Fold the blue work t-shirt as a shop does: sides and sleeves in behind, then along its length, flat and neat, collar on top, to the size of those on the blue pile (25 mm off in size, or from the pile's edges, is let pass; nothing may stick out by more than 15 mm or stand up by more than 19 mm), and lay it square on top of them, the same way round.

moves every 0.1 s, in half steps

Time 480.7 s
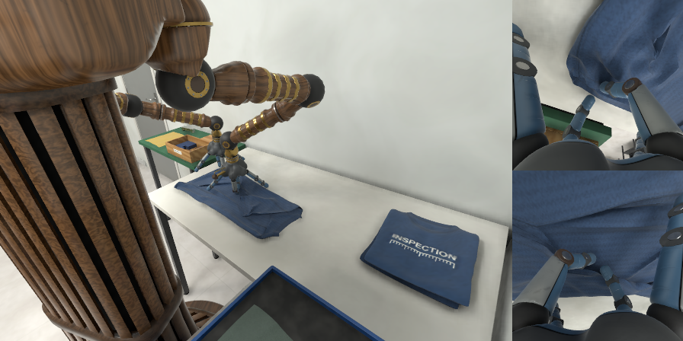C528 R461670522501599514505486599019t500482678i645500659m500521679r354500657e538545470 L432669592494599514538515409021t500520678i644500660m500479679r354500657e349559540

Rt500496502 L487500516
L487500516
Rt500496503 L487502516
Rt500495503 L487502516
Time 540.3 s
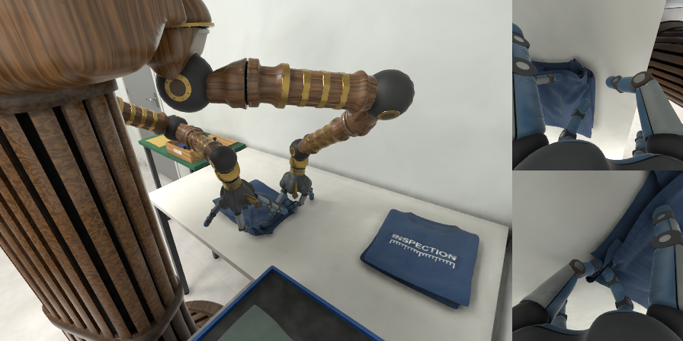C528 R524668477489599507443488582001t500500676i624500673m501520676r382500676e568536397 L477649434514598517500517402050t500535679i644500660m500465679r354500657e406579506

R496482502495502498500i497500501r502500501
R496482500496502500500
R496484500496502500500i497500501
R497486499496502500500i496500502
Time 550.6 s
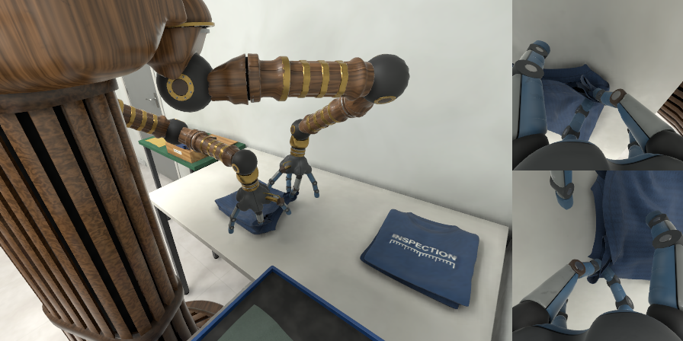C528 R523653479483598489484508598001t500500676i616500677m502520676r384500677e568529405 L489657444511598517522514404001t500500676i615500677m500480676r384500677e406582503

R491474504508500499500 L490464506504504494500e494486518
R492474506508500499500 L488466507502502495500e494488516
R490476506506500500500 L489468509502502495500
R492478506504500500500 L489470511
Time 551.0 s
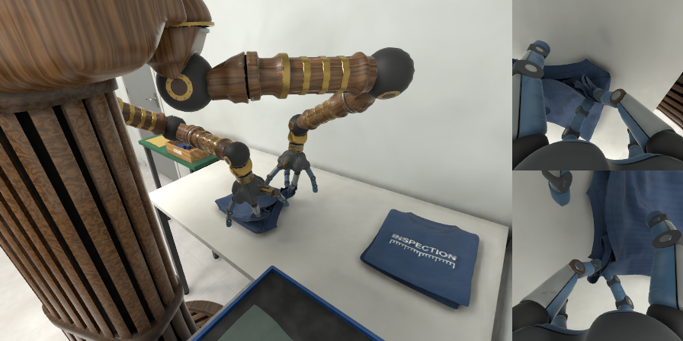C528 R522648480484599494484503599001t500500676i616500677m502520676r384500677e569525402 L487650446516597518521515403001t500500676i615500677m500480676r384500677e404579508

R492482506504500500500 L490472508502502499500
R493484505 L492478506
R493486505 L492484506502500499500
L494490502
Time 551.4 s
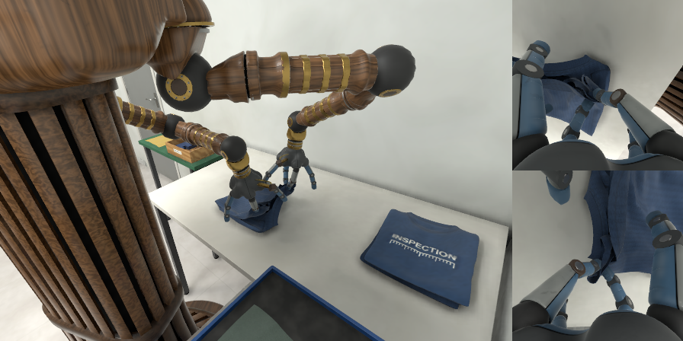C528 R521645482484599496484501599001t500500676i616500677m502520676r384500677e569524402 L486646448517597519521515403001t500500676i615500677m500480676r384500677e403578510

hold
hold
L497498499
hold
hold
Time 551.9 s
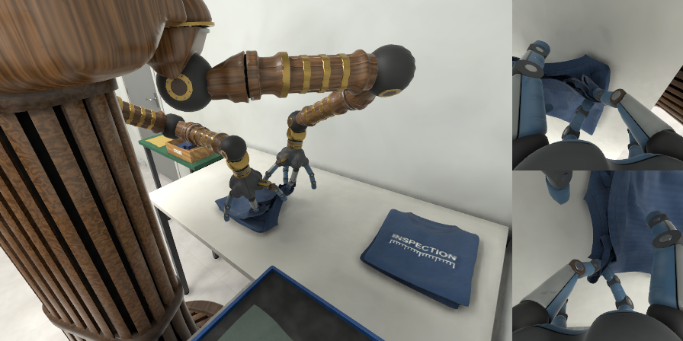C528 R521645482484599496484501599001t500500676i616500677m502520676r384500677e569524402 L486645448517597519521516403001t500500676i615500677m500479676r384500677e403578510

R497498499501500497500
hold
hold
hold
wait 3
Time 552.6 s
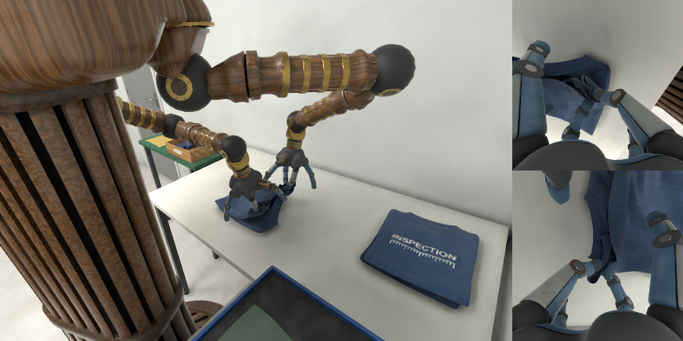C528 R521645482485599496484501599001t500500676i616500677m502520676r384500677e569524402 L486645448516597519521516403001t500500676i615500677m500479676r384500677e403578510

R500502500498500501500 L500504500
R502506499496500502500 L503510501498498501500
R504510500496500502500 L504514500497498503500e506500498
R504512500496500500500 L505518502497498503500e507500495
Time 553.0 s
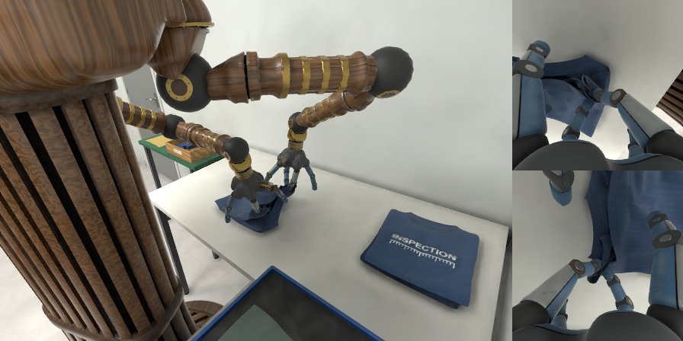C528 R522647482484599494484503599001t500500676i616500677m502520676r384500677e569525403 L487647448515597518521515403001t500500676i615500677m500480676r384500677e403578509

R506514500494500500500 L506520504497498503500e504504494
R507516501494500500500 L506522504495498504500e503506492
R507518501494500500500 L506524504495496504500
R506520500494500500500 L508526503495496504500
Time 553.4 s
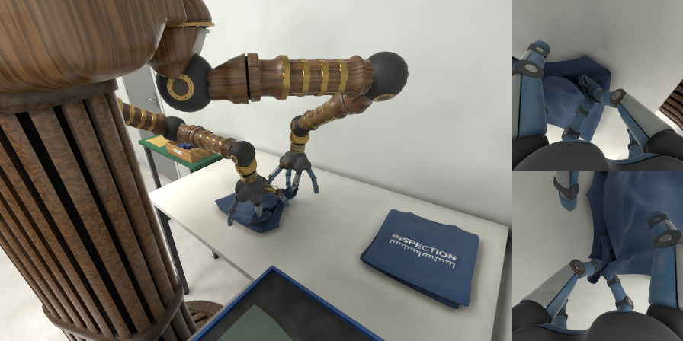C528 R524651482483598489484508598001t500500676i616500677m502520676r384500677e568528407 L489653449511598515523513404001t500500676i615500677m500480676r384500677e404580508

R507520501494500500500 L508526503494496507500
R507520501493500499500 L506526504494496507500
R507520501493502499500 L504528505493496505500
R507520501493502499500e495512524 L504528505493496505500e501506493
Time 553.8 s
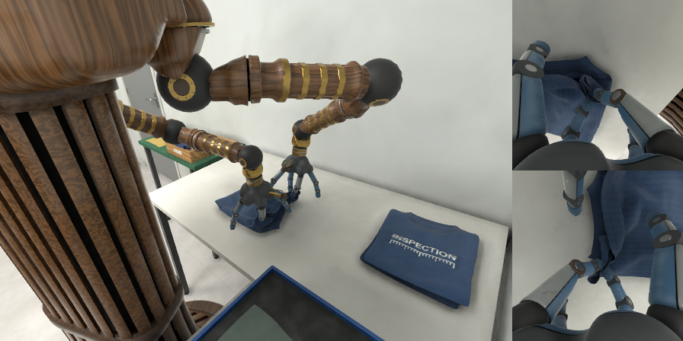C528 R526656483483597484484513598001t500500676i616500677m502520676r384500677e567531410 L490659450505599511525510404001t500500676i615500677m500480676r384500677e404583505

R505518502495500498500 L504526505493496505500e504504494
R504518500495500498500 L503524503493496505500e503506492
R504516500495502498500 L501522502493496505500
R503514501495500498500 L502518504493496503500
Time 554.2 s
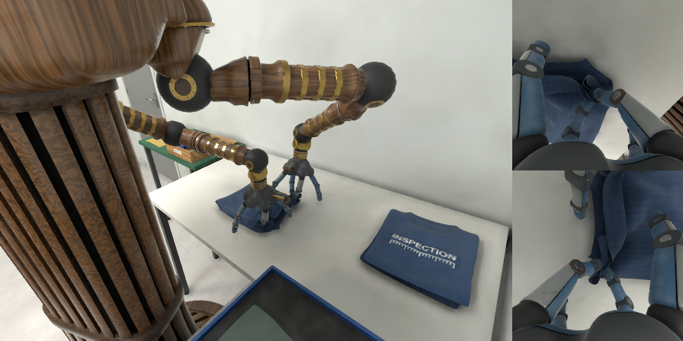C528 R528661483484597480485518597001t500500676i616500677m502520676r384500677e567533415 L492665451500600506528506404001t500500677i615500677m500480676r384500677e405584504

R502512499496500500500 L501516502494498502500
R500508500497500499500 L498514501496498502500
R500504500
hold
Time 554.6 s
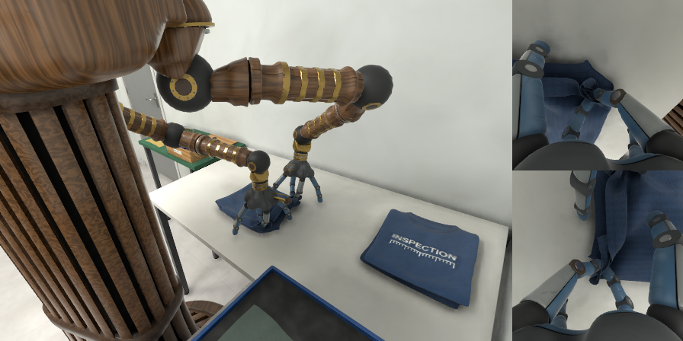C528 R528663483484596478485520597001t500500676i616500677m502520676r384500677e566535417 L492668451499600503530503405001t500500677i615500677m500480676r384500677e404585503

L499498498500500500500
hold
L497500499
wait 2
Lt500485489i503500498m500524486r497500499
L498498496t500504498i515500492m500511494r486500492
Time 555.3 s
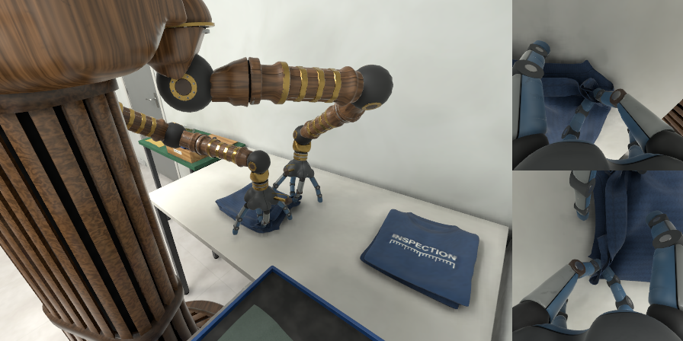C528 R528663483484596478485520597001t500500676i616500677m502520676r384500677e566535417 L492668451499600503530503405001t500500677i615500677m500480676r384500677e404585502

L500498496t500523501i522500487m500495501r476500485
R499498498498502501500 L500498496t500528502i527500482m500489503r478500486
L498498496t500527503m500484505r484500489
R497498499500500500500 L498498496t500513502m499486505r491500493
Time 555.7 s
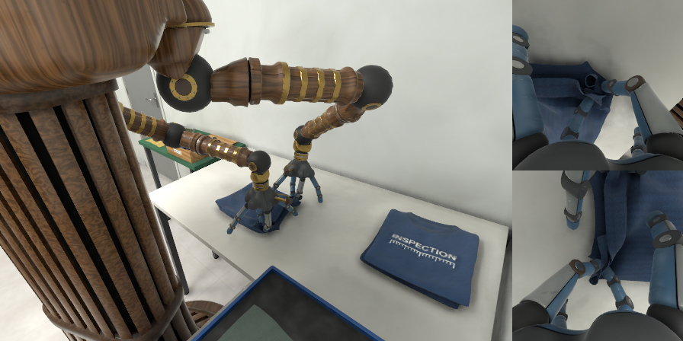C528 R528663483483596477486521597001t500500676i616500677m502520676r384500677e566536417 L492668450499600503530503405035t500527678i642500661m500473677r360500662e405585502

L498498494m499494502r494500495
Lt500499500i502500499
L498498496
L500498496m500501500
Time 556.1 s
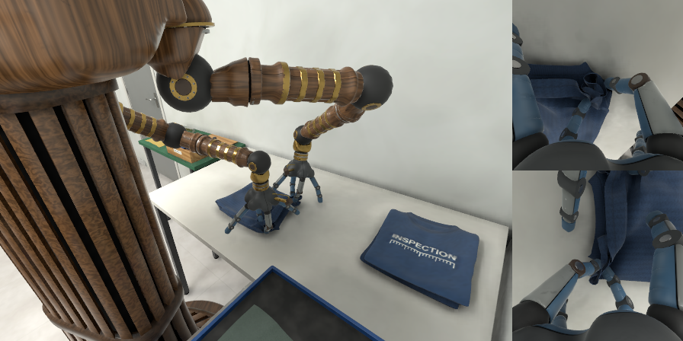C528 R528663483483596477486520597001t500500676i616500677m502520676r384500677e566536417 L492668450499600503530503405044t500531679i646500657m500467679r354500658e405585502

hold
L498498496
L498498496m500501500
L498498494
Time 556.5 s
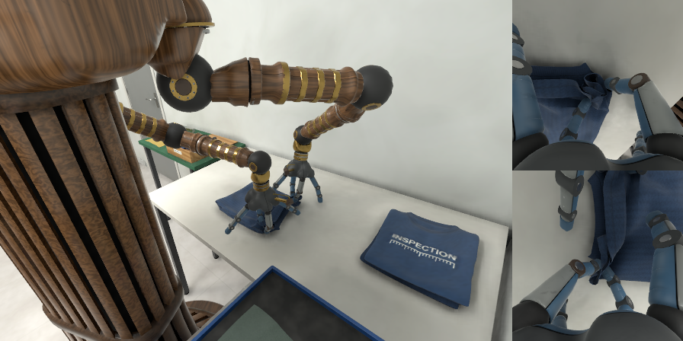C528 R528663483483596477486520597001t500500676i616500677m502520676r384500677e566536417 L493668449499600503530503405043t500531679i646500657m500468679r354500658e405585501

Lm500502500
Lm500502499
hold
hold
